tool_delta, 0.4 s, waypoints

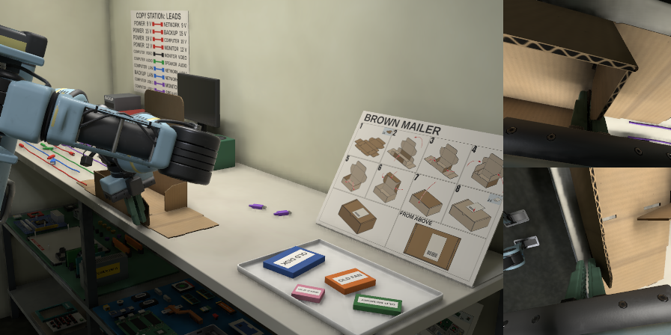R -261 470 1262, 19 97 15, 77 -24 60, 6. L -348 477 1555, 30 93 23, -62 0 79, 3. Base. Camera 495, 0 26 96, 100 -1 0

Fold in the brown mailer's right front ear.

R512524499513500500541 L507500510500500500502 B500500500
